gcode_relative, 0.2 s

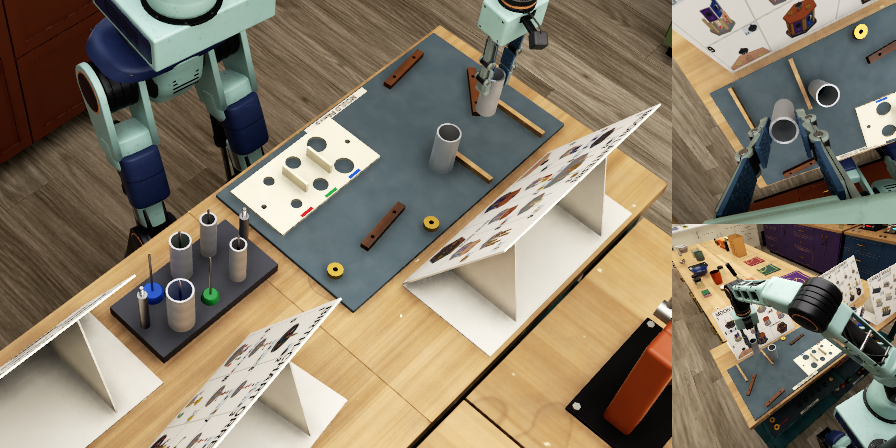R 522 315 191, 1 1 -100, -1 -100 -1, 35. Base. Camera 1296 -801 1539, -41 42 -81, 62 78 9

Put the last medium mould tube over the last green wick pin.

G91 G1 X0.9 Y-45.4 Z13.0 A0.1 B0.2 C-3.1 S29.9
